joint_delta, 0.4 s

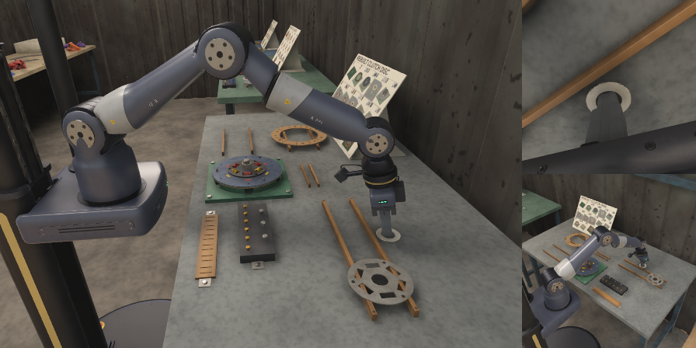R joints 16 68 47 -1 53 4, 705 -182 14, 21 -7 -98, 32 95 0, 0. Torso joints 538. Base. Camera 386 -814 498, 6 89 -46, 100 -8 -3

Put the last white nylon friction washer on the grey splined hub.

R500502466504563469543 B500500500
